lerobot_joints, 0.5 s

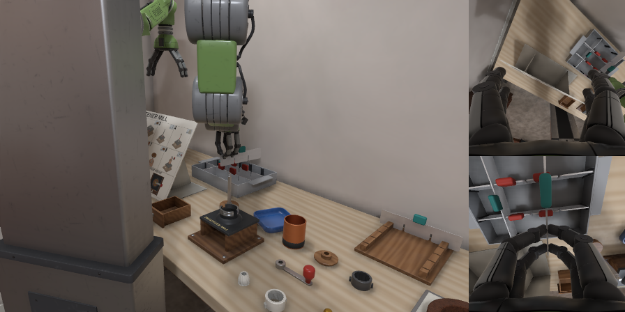R joints -12 10 49 45 130 134 -89, 567 -94 130, -1 -1 -100, -63 -78 2, 0, tips 18 -5 145, 18 7 145, -18 7 145, -18 -5 146. L joints 0 70 35 9 118 151 -152, 689 199 415, 0 0 -100, 0 -100 0, 126, tips 18 74 147, 18 -74 147, -18 -74 147, -18 74 147. Torso joints 822. Base. Camera -523 -378 475, 93 22 -30, 24 -97 2
{"right_j1.pos": -12.3, "right_j2.pos": 10.3, "right_j3.pos": 49.3, "right_j4.pos": 45.5, "right_j5.pos": 129.7, "right_j6.pos": 134.1, "right_j7.pos": -88.8, "right_grip.pos": 0, "right_thumb_x.pos": 18.4, "right_thumb_y.pos": -4.9, "right_thumb_z.pos": 145.0, "right_index_x.pos": 18.4, "right_index_y.pos": 6.8, "right_index_z.pos": 145.4, "right_middle_x.pos": -18.4, "right_middle_y.pos": 7.1, "right_middle_z.pos": 145.2, "right_ring_x.pos": -18.4, "right_ring_y.pos": -4.6, "right_ring_z.pos": 145.5, "left_j1.pos": 0.1, "left_j2.pos": 69.8, "left_j3.pos": 35.3, "left_j4.pos": 8.8, "left_j5.pos": 117.7, "left_j6.pos": 150.5, "left_j7.pos": -152.4, "left_grip.pos": 100, "left_thumb_x.pos": 18.4, "left_thumb_y.pos": 74.0, "left_thumb_z.pos": 146.6, "left_index_x.pos": 18.4, "left_index_y.pos": -74.1, "left_index_z.pos": 146.5, "left_middle_x.pos": -18.4, "left_middle_y.pos": -74.1, "left_middle_z.pos": 146.5, "left_ring_x.pos": -18.4, "left_ring_y.pos": 74.1, "left_ring_z.pos": 146.5, "t1.pos": 822.5, "forward.pos": 0.0, "left.pos": 0.0, "turn_left.pos": 0.0}

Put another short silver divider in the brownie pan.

{"right_j1.pos": -15.3, "right_j2.pos": 16.4, "right_j3.pos": 42.3, "right_j4.pos": 43.1, "right_j5.pos": 134.3, "right_j6.pos": 127.6, "right_j7.pos": -86.3, "right_grip.pos": 0, "right_thumb_x.pos": 18.4, "right_thumb_y.pos": 20.9, "right_thumb_z.pos": 127.8, "right_index_x.pos": 18.4, "right_index_y.pos": -30.5, "right_index_z.pos": 117.2, "right_middle_x.pos": -18.4, "right_middle_y.pos": -30.3, "right_middle_z.pos": 117.9, "right_ring_x.pos": -18.4, "right_ring_y.pos": 33.4, "right_ring_z.pos": 116.5, "left_j1.pos": 0.1, "left_j2.pos": 69.7, "left_j3.pos": 35.6, "left_j4.pos": 8.6, "left_j5.pos": 117.6, "left_j6.pos": 150.6, "left_j7.pos": -152.4, "left_grip.pos": 100, "left_thumb_x.pos": 18.4, "left_thumb_y.pos": 74.0, "left_thumb_z.pos": 146.6, "left_index_x.pos": 18.4, "left_index_y.pos": -74.1, "left_index_z.pos": 146.5, "left_middle_x.pos": -18.4, "left_middle_y.pos": -74.1, "left_middle_z.pos": 146.5, "left_ring_x.pos": -18.4, "left_ring_y.pos": 74.1, "left_ring_z.pos": 146.5, "t1.pos": 822.5, "forward.pos": 0.1, "left.pos": -0.1, "turn_left.pos": 0.0}
